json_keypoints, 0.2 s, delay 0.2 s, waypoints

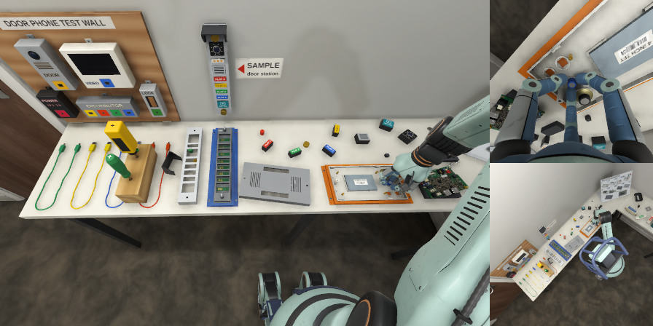R 361 -286 23, 0 0 -100, 92 38 0, 16, tips 0 -16 147, 15 8 146, -14 8 147. Base. Camera 42 209 682, 52 -1 -85, -1 -100 0
{"arm": {"points": [360.3, -286.2, 142.9, 344.0, -293.1, 22.8, 377.8, -279.2, 23.0], "thumb": [0.0, -15.7, 146.9], "index": [14.6, 7.9, 146.4], "middle": [-14.3, 8.2, 147.0]}, "base": [0.0, 0.0, 0.000]}

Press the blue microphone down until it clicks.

{"arm": {"points": [360.3, -286.1, 150.9, 344.1, -293.4, 30.8, 377.7, -279.0, 31.0], "thumb": [0.0, -16.3, 146.9], "index": [13.8, 7.6, 146.4], "middle": [-14.4, 8.4, 147.0]}, "base": [-0.4, -0.1, 0.000]}
